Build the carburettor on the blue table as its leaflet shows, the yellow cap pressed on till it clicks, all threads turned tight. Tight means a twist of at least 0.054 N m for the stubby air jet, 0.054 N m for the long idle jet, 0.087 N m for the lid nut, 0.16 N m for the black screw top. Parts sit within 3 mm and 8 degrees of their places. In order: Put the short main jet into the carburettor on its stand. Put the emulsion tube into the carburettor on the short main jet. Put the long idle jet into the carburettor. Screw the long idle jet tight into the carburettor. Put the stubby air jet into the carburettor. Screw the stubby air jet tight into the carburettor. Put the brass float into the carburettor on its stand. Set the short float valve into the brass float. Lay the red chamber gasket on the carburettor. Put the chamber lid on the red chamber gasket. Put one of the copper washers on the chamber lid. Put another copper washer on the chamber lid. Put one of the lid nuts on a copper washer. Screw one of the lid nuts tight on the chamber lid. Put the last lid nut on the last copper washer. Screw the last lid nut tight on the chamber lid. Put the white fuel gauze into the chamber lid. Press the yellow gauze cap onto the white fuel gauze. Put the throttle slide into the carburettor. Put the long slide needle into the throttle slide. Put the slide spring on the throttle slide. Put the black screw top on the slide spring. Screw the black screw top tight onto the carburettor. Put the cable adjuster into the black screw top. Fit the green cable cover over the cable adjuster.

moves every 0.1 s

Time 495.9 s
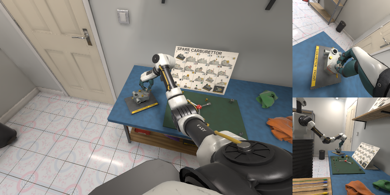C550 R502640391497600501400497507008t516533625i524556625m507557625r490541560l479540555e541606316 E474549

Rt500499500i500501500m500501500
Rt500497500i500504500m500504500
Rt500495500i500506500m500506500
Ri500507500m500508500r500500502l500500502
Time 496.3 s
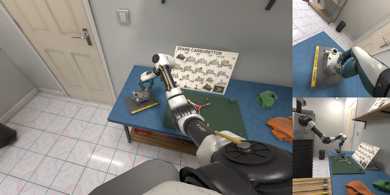C550 R502640391497600501400497507017t516529625i524560626m507561625r490541560l479540555e541606316 E474549

Rt500499500l500499503
Rt500502500m500502500r500500503
Ri499501500m500499500l500499503
Rr500500502
Rr500500502
hold
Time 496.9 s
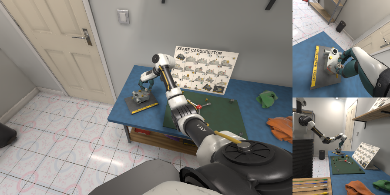C550 R502640391497600501400497507019t516530625i523564626m507564625r490541565l478539559e541606316 E474549

Rr500499501
Rr500499501
R500495498
R500491498
R502488499500501500500
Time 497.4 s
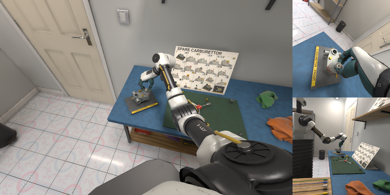C550 R502638391497600501400497507019t516530625i523564626m507564625r490540566l478539559e542606316 E474549

R507486500500503500500
R519488503500508500500t499489500i500511500m500511500
R536493506500514501500t499487500i500513500m500513500
R549497508500520501500
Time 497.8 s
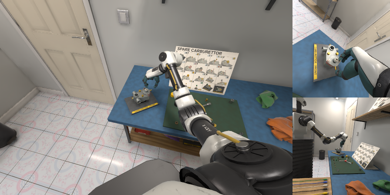C550 R513635394497600501402496521039t515520625i523574626m507574625r490540566l478539559e549606315 E474549

R557498509500523501500
R559499510500524501500
R559500511501524501500
R556508510501523500500
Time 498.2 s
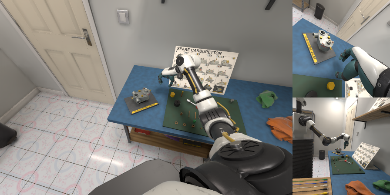C550 R536636399496600503415495553045t515517625i523577626m507577625r490540566l478539559e569604310 E474549

R550520509500521500500
R539531506500516500500
R525538504501510500500
R511534501501505500500
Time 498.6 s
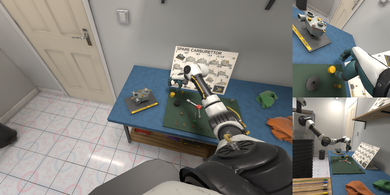C550 R551649401496600503427495568045t515517625i523577626m507577625r490540566l478539559e577604306 E474549

R503524499
R500514499
R499511499500500499500
R499508498
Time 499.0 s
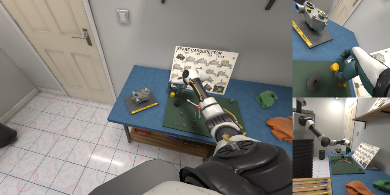C550 R551656402496600503428495569045t515517625i523577626m507577625r490540566l478539559e575606305 E474549

R499503498
hold
hold
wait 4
R499505499
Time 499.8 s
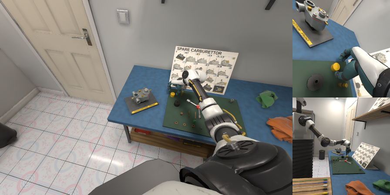C550 R551657401496600503428495569045t515517625i523577626m507577625r490540566l478539559e574606305 E474549

R498512499
R498515499
R499512499
R500506498
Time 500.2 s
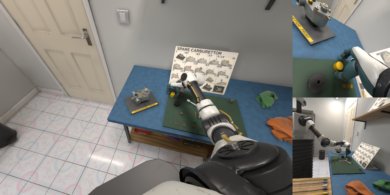C550 R551663401496600503428495569045t515517625i523577626m507577625r490540566l478539559e572607305 E474549

R500501498
hold
Rt500508500i500495500m500495500
hold
R499498499i500495500m500495500
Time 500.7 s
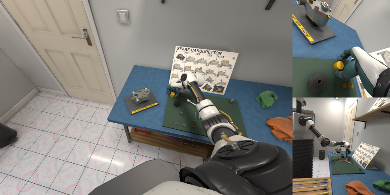C550 R551663401496600503428495569036t515522625i523573626m507573625r490540566l478539559e571608305 E474549

Rt500506499i500495500m500495500
Rt500505499i500495500m500495500
Rt500505500i500495500m500495500
Rt500499500i500499500m500495500
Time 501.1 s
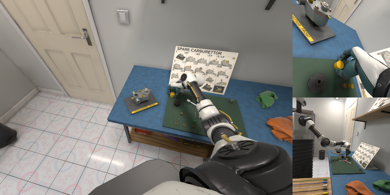C550 R551663401496600503428495569026t515527624i524569626m507568625r490540566l478539559e571608305 E474549

Rt501502500i500498500m500499500
Rt501507498i500496499m500498499r500500498l501500499
Rt501510498i500495499r500500497l501500497
hold
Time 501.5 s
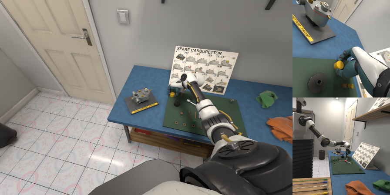C550 R551663401496600503428495569025t515527624i524568626m507567625r490540564l479539558e571608305 E474549

Rt500509498i499494499m500496499r500500497l501500497
Rr500500497l501500497
Rt501509498
Rr500500497l500500498
Rl500500498
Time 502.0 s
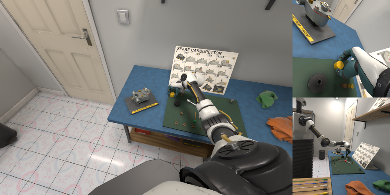C550 R551663401496600503428495569024t515528624i524567626m507567625r491540560l479539554e571608305 E474549

R500495499r499501497
R500490499
R499484499l500501499
R499480498
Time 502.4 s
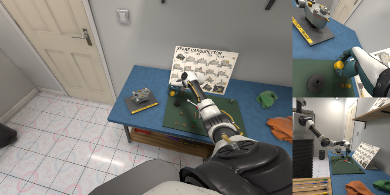C550 R551659401496600503428495569024t515528624i524567626m507567625r490540558l479540552e573607305 E474549

R496470498500499500500r500501499l500501499
R492457497500497500500
R481448495500493500500
R470448493500488500500r500501499l500501499
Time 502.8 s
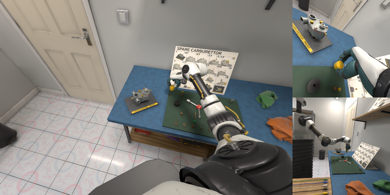C550 R546643400497600503424495564024t515528624i524567626m507567625r490541557l478540552e576604306 E474549

R457458491500482500500
R446470489500478500500
R439483487500476500500
R437492487500475501500
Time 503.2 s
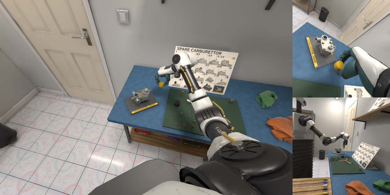C550 R524633396496600503408495538024t515528624i524567626m507567625r490542556l478541551e565605312 E474549

R439497487499475500500
R443497488500476500500
R455499490500481500500
R473504493500489500500
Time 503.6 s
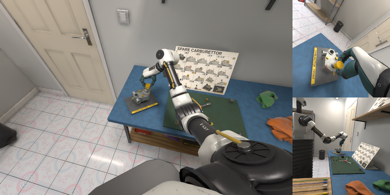C550 R504633392495600501401495509024t515528624i524567626m507567625r490542556l478541551e546605317 E474549

R488506496500496500500
hold
hold
R500498499500500500500
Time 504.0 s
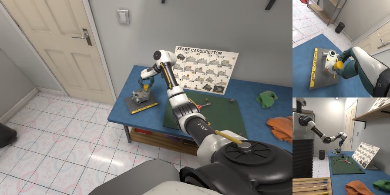C550 R502635392495600500400495507024t515528624i524567626m507567625r490542556l478541551e542605317 E474549

hold
hold
hold
R500498498
hold
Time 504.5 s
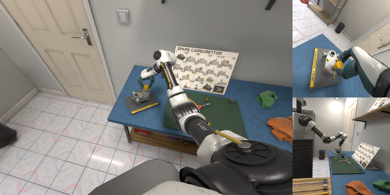C550 R502635391495600500400495507024t515528624i524567626m507567625r490542556l478541551e543605317 E474549

hold
hold
R501501499
R502503499499500501500
R502505499
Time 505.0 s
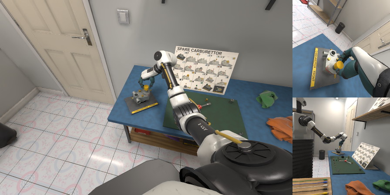C550 R503636392494600499400494507024t515528624i524567626m507567625r490542556l478541551e543605317 E474549

R501504499
R499502499
R499500498
hold
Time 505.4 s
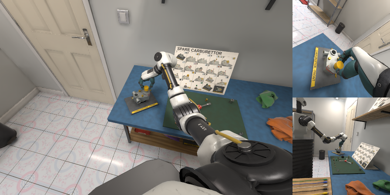C550 R503637392494600499400494507024t515528624i524567626m507567625r490542556l478541551e543605317 E474549

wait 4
R499498499
hold
R499499499
R499501499
hold
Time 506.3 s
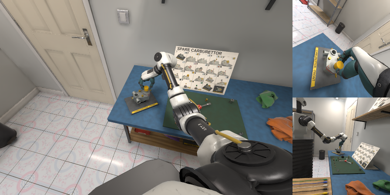C550 R503638392494600499400494507024t515528624i524567626m507567625r490542556l478541551e543605317 E474549

R499500498
R500500498
hold
hold
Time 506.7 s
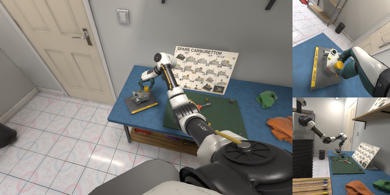C550 R503639392494600499400494507024t515528624i524567626m507567625r490542556l478541551e543605316 E474549

hold
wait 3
R499502499t502513497i499493498m499494498r500501500
R499505499t503515496i499492498
R499504498t503516496i499491498m499493498
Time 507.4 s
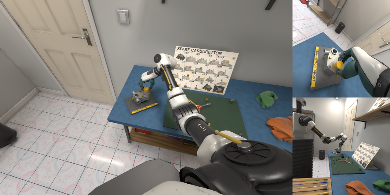C550 R503640392494600499400494507023t515528624i524567626m506566625r490543556l478541551e543605316 E474549

R500501498
R500501498t501515496m500494498
R500503499
R500505499
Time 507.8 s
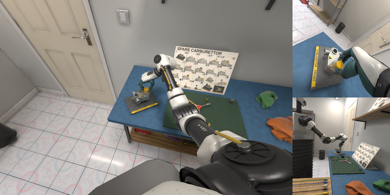C550 R503641392494600500400494507023t516528624i524567626m506566625r490543556l478541551e543605316 E474549

R500506499
hold
hold
hold
R499502498
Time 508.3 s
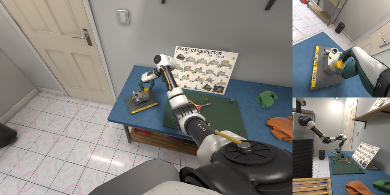C550 R503641392494600500400494507023t516528624i524567626m506566625r490543556l478541551e542605317 E474549

R499499498
R499496498
R499494498t499515496
hold
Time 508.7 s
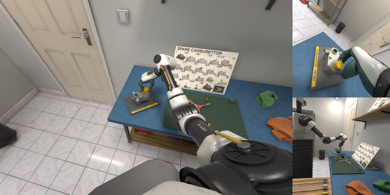C550 R503641391494600499400494507023t515528624i524567626m506566625r490543556l478541551e543605316 E474549

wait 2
R500497499
R500498499t500511497i499493498m500495498
Rt500504499i500498499m500498499
Rt500499500i500501500m500501500
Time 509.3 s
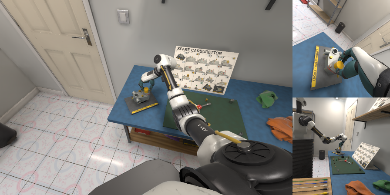C550 R503641392494600499400494507024t515527625i524568626m506567625r490543556l478541551e543606316 E474549

Rt500497500i500503500m500503500
Rt500495500i500505500m500505500
Rt500494500i499506500m500506500r500499502l500500503
Rt500496500i500503500m500503500r500498506l500499503
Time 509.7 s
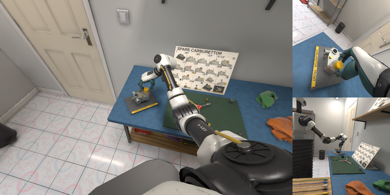C550 R503641392494600499400494507036t515522625i524573626m506572625r490542557l478541552e543605316 E474549

Rr500499504l501498506
Ri500499500r500499503l500499503
Rr500500502
R499499498l500500502
Rr500500502
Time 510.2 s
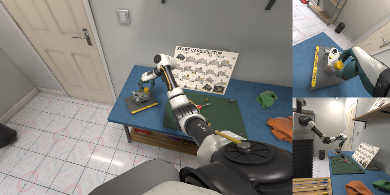C550 R503641392494600499400494507036t515521625i524573626m506572625r490541562l478540556e543605316 E474549

Rr500500502
Rr500500502l501500502
R500494499r500500502
R500487499
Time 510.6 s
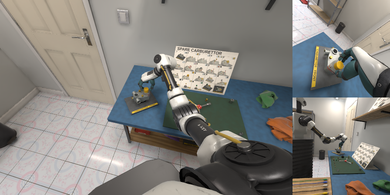C550 R503640392494600499400494507036t515521625i524573626m506572625r490541565l479539559e543605316 E474549

R501482499500501500500r500499501
R504482499500502500500
R516487500500508500500t500501500i500499500
R534492501500518500500
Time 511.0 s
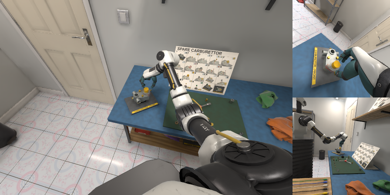C550 R507634392494600500401494515036t515521625i524572626m506572625r490540566l479540559e546605316 E474549

R550497501500526499500
R557498502501530499500
R550499502501526499500
R535498501501519500500
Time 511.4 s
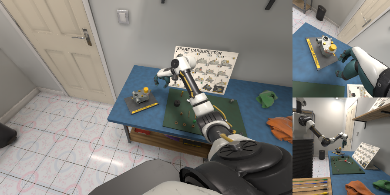C550 R528634394496600503414495550035t515522625i524572626m506572625r490540566l479540559e567607308 E474549

R518498500500511500500
hold
hold
hold
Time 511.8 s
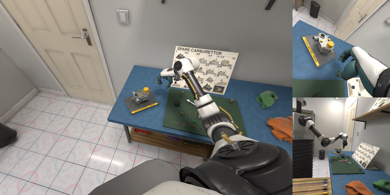C550 R531634394496600503417495556035t515522625i524572626m506572625r490540566l479540559e572607306 E474549

hold
B500499499
B501494489
B502486472
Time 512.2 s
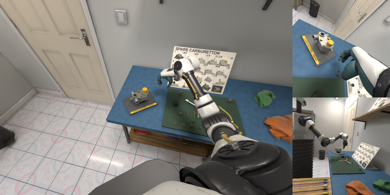C549 R531634394496600503417495556035t515522625i524572626m506572625r490540566l479540559e572607307 E474549

B503478456
B503474450
B503476455
B502484470
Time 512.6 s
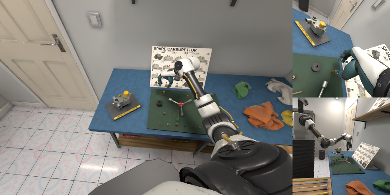C550 R531635394495600502417495556035t515522625i524572626m506572625r490540566l479540559e569607305 E474549

hold
hold
hold
hold
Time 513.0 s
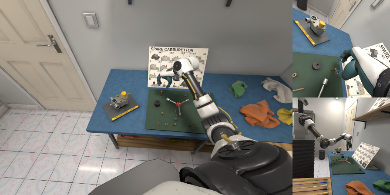C549 R531634394496600503417495556035t515522625i524572626m506572625r490540566l479540559e572607306 E474549

hold
hold
hold
hold
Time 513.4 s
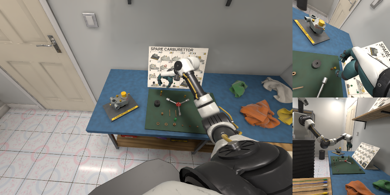C550 R531634394496600503417495556035t515522625i524572626m506572625r490540566l479540559e571607306 E474549

hold
hold
R510498499500505500500
R522498501500512500500
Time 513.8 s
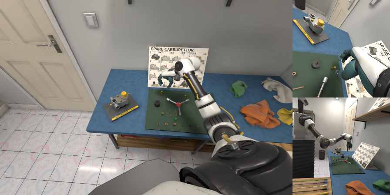C550 R534634394496600503420495559035t515522625i524572626m506572625r490540566l479540559e573607305 E474549

R539498502500520500500
R550498502500527500500
R559498502500531500500
R562498503501534500500
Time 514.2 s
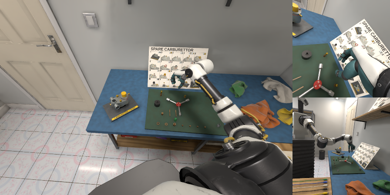C550 R554634396497600504448495585035t515522625i524572626m506572625r490540566l479540559e589600299 E474549

R562498504501534500500
R563498504500534500500
R564499504500534500500
R563499504500534499500
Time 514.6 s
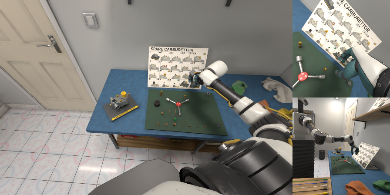C550 R580634398499600505493495600035t515522625i524572626m506572625r490540566l479540559e603588293 E474549

R563499503500535499500
R563500503500535500500
R560507504500533500500
R557517504500531500500
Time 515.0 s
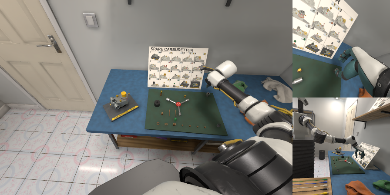C550 R606636400502600505540495592035t515522625i524572626m506572625r490540566l479540559e604586293 E474549

R540531502499523500500
R523540500499514499500
R508535499500507499500
R500523499
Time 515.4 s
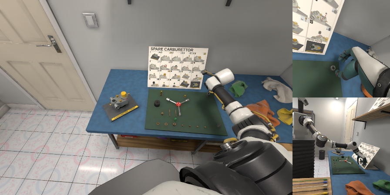C550 R616650401503600504556495583035t515522625i524572626m506572625r490540566l479540559e594597296 E474549

R497515499
R497513498
R498508498
hold
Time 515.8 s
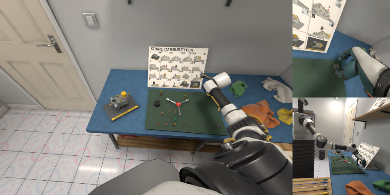C550 R616654401503600504556495583035t515522625i524572626m506572625r490540566l479540559e591600297 E474549

hold
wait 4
R499505499
R499512500
R499515499
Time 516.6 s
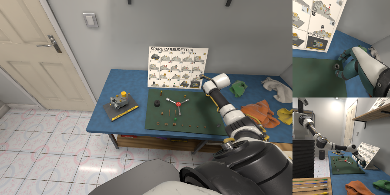C550 R615657401503600504556495583035t515522625i524572626m506572625r490540566l479540559e589601298 E474549

R499512499
R499506499
hold
hold
